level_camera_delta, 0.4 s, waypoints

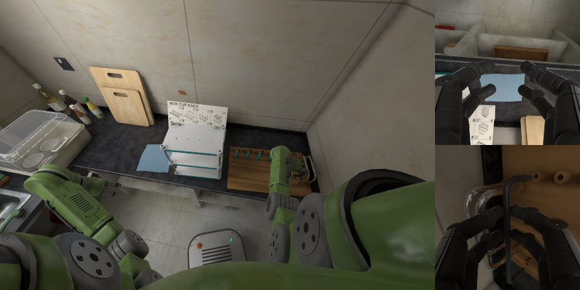R 492 804 372, 70 71 -7, -71 70 8, 5, tips 19 -10 146, 18 10 146, -18 10 146, -18 -10 146. L -485 652 219, 2 97 23, -99 -1 11, 32, tips 18 24 146, 18 -24 147, -18 -24 146, -18 24 146. Base. Camera 899, 0 81 58, 100 0 0

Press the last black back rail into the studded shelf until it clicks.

R426358518494474511495t500505498i500492496m500492497r500507497 L500500500500500500501t500500500i500500500m500500500r500499500 B500500500
